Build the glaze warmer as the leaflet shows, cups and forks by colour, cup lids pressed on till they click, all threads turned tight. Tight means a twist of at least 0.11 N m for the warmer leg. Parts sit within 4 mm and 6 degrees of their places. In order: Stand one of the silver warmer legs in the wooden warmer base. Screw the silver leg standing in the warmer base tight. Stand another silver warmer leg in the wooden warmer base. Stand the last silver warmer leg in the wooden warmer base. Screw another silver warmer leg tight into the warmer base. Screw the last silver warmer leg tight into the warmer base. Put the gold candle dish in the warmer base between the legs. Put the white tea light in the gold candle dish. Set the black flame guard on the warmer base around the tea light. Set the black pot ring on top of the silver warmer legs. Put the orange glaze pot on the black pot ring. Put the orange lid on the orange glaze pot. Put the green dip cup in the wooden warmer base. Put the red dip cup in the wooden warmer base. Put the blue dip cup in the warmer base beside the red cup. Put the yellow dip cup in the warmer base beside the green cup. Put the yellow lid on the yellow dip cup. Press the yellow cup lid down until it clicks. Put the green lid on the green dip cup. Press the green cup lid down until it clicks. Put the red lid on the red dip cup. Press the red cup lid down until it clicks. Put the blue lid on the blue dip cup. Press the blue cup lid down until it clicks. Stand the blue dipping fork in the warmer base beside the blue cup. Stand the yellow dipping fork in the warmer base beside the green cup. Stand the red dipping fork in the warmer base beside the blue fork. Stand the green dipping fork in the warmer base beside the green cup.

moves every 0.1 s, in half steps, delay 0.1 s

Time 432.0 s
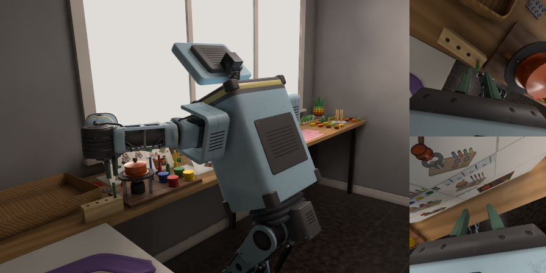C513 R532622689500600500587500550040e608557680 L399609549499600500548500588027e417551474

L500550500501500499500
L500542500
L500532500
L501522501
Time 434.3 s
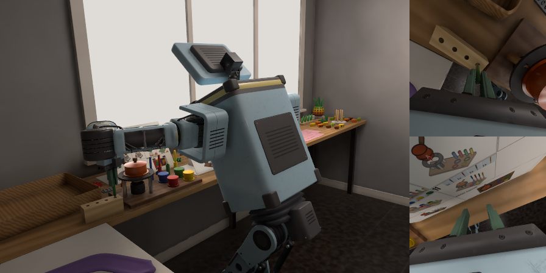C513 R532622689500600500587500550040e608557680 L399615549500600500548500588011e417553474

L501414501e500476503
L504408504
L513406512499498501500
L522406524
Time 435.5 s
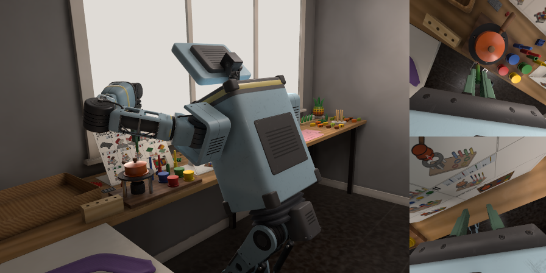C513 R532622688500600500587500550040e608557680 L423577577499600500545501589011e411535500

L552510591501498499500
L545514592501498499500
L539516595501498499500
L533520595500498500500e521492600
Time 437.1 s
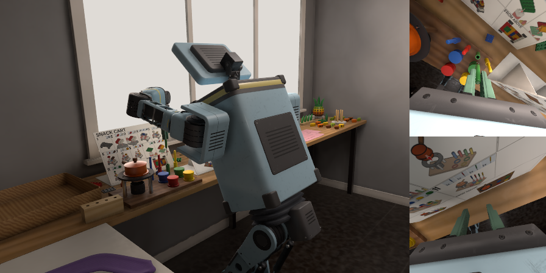C513 R532622689500600500587500550040e608557680 L443591644500600500541500591011e430536568

hold
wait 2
L500516500500498500500
L501534501
L501544501
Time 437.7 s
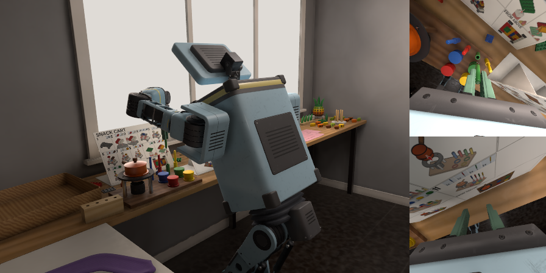C513 R532622689500600500587500550040e608557680 L443592644500600500540500592011e430536568

L503540500
L501530499
L500520500
L500520500
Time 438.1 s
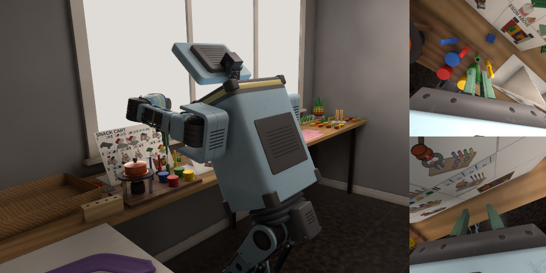C513 R532622689500600500587500550040e608557680 L443601644500600500540500592011e429541568

L500524500
L500530500
L500538500
L500540500e500514503
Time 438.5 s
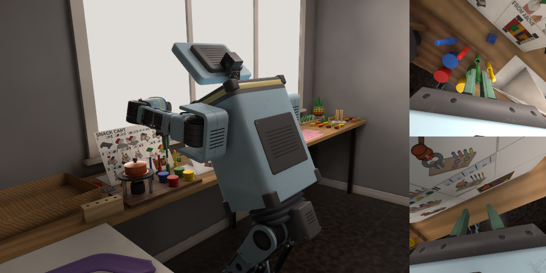C513 R532622689500600500587500550040e608557680 L443606644500600500540500592011e429544569

L500540500
L500536500
L500532500
L499518501
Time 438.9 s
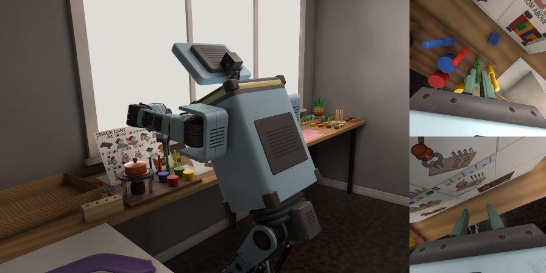C513 R532622689500600500587500550040e608557680 L443615644500600500540500592011e429548569

hold
hold
hold
hold
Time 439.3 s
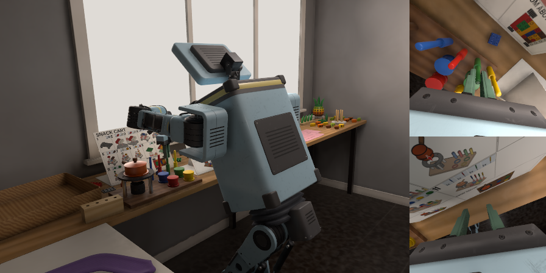C513 R532622689500600500587500550040e608557680 L443617644500600500540500592011e429549569

hold
L500500500500500500510
hold
hold
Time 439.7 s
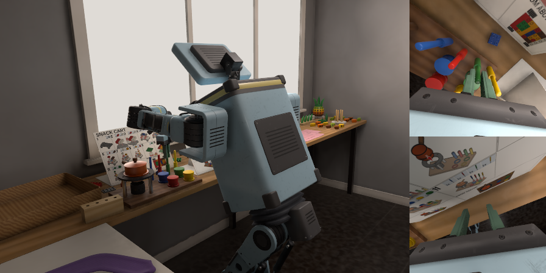C513 R532622689500600500587500550040e608557680 L443617644500600500540500592020e429549569

hold
hold
hold
hold
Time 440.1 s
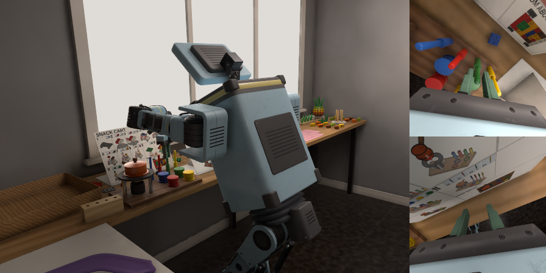C513 R532622689500600500587500550040e608557680 L443617644500600500540500592021e429549569

hold
L500480500
L501460499500500500508
L500438494
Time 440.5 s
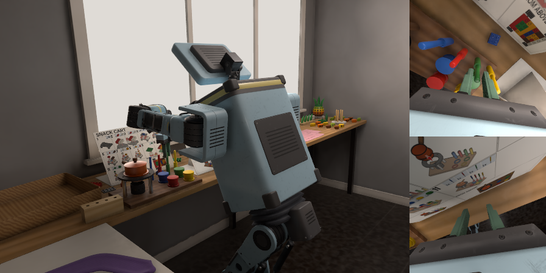C513 R532622689500600500587500550040e608557680 L443614644500600500540500592021e429549569

L498422487500500500518e494454483
L498418465e482448466
L496426441500500500515e469452446
L494438422
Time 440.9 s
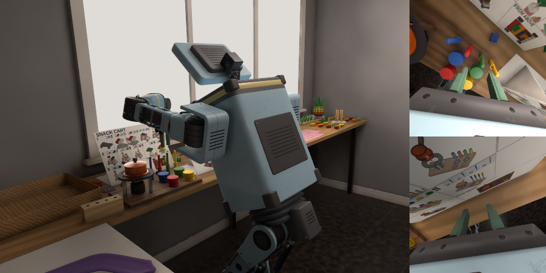C513 R532623689500600500587500550040e608557680 L443598638500600500540500592051e427539565

L492444412500500500515
L494448411
L492452412500500500513
L494454417
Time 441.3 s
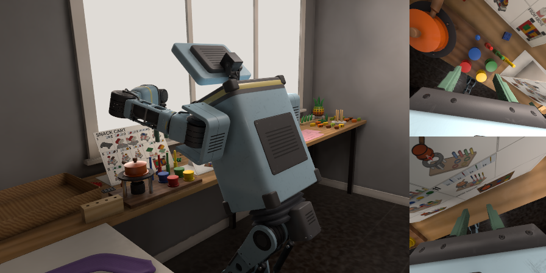C513 R532622688500600500587500550040e608557680 L442586620500600501540499592080e418532548

L495456421497500500505e484474430
L494466439
L496478460
L500492480
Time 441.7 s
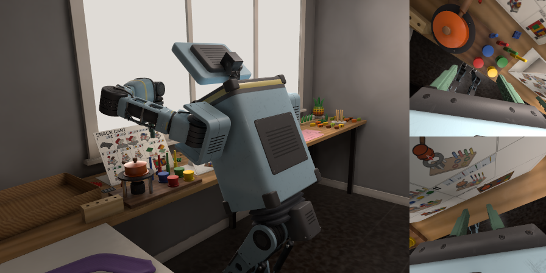C513 R532622688500600500587500550040e608556680 L441577604500600501540500592090e414527533

L500496494
hold
hold
hold
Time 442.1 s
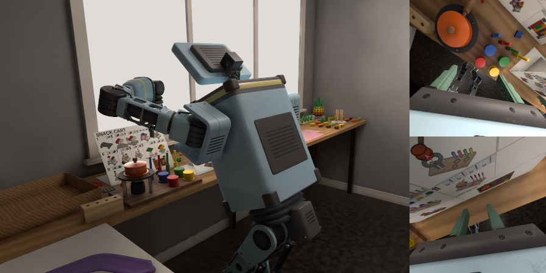C513 R532622689500600500587500550040e608556680 L441576603500600500540500592090e414527531

hold
hold
hold
hold
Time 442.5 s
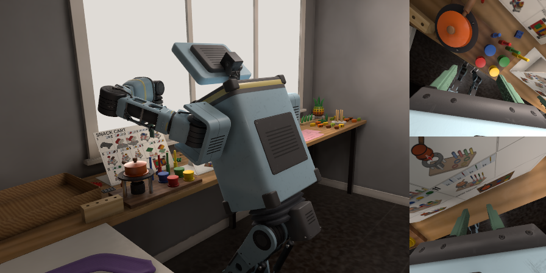C513 R532622689500600500587500550040e608556680 L441576603500600500540500592090e414527531

hold
hold
hold
hold
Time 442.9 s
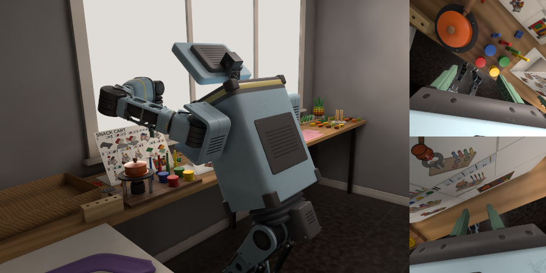C513 R532622689500600500587500550040e608556680 L441576603500600500540500592090e414527531

done
